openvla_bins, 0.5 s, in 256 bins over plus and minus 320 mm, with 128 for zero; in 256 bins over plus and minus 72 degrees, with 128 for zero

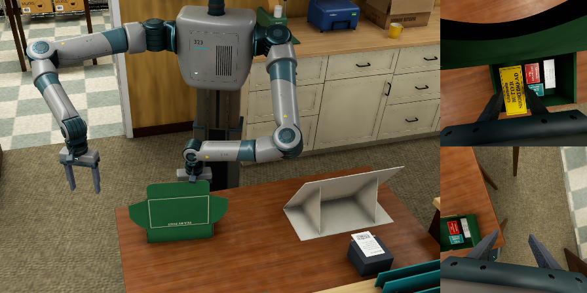R -495 152 1680, -2 82 57, -99 -11 12, 84. L -99 227 1799, -2 82 58, -99 7 -12, 53. Base. Camera 1339, 2 -82 -58

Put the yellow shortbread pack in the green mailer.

128 128 128 128 128 128 168 127 144 139 128 128 128 87 128 128 128
